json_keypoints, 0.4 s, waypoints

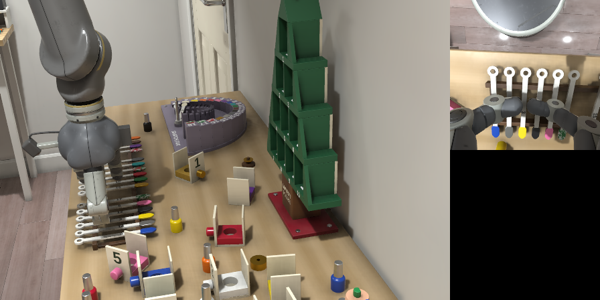R 395 -175 32, -1 1 -100, 53 85 0, 5, tips 0 -15 158, 30 124 157, 0 13 160, -30 123 159. Camera -6 -944 513, 61 68 -41, 72 -69 -6
{"arm": {"points": [395.9, -175.8, 151.8, 388.6, -185.7, 31.8, 401.7, -164.5, 31.8], "thumb": [0.0, -15.3, 157.9], "index": [30.3, 124.5, 157.2], "middle": [0.0, 12.9, 159.9], "ring": [-30.3, 122.7, 158.8]}}

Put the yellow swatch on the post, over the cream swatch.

{"arm": {"points": [395.3, -177.1, 137.6, 389.2, -186.3, 17.4, 402.7, -165.0, 17.8], "thumb": [0.0, -15.3, 158.0], "index": [30.3, 124.5, 157.4], "middle": [0.0, 12.4, 159.8], "ring": [-30.3, 125.1, 156.8]}}
